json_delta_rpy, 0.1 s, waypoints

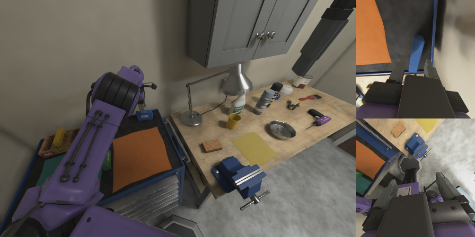R 382 -182 1444, 0 0 -100, 0 -100 0, 94. L 614 374 1054, 0 0 -100, 92 40 0, 46. Base. Head 15 45. Camera 128 21 1524, 68 18 -71, 26 -97 0

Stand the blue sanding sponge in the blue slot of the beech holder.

{"right": {"position": {"x": 1.2, "y": -0.7, "z": -0.1}}, "left": {"position": {"x": 0.0, "y": 0.0, "z": -35.0}, "rotation": {"roll": 0.0, "pitch": 0.0, "yaw": -0.5}}, "head": {"pan": -0.1, "tilt": -0.1}}
